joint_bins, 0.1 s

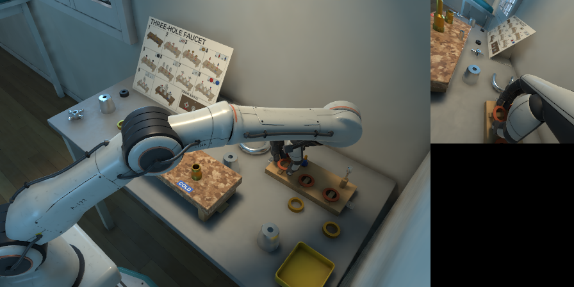R joints 32 52 52 9 96 -129, 712 -251 60, 0 0 -100, 50 87 0, 39, tips 21 35 176, 34 95 178, 9 97 178, -14 58 82, -30 58 75. Torso joints 392. Base. Camera 86 -519 777, 54 47 -70, 66 -76 -1

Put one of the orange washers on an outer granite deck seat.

126 117 142 131 123 129 46 128 128 128 128 128 128 128 128 128 128 129 127 128 128 128 128 128 128 128
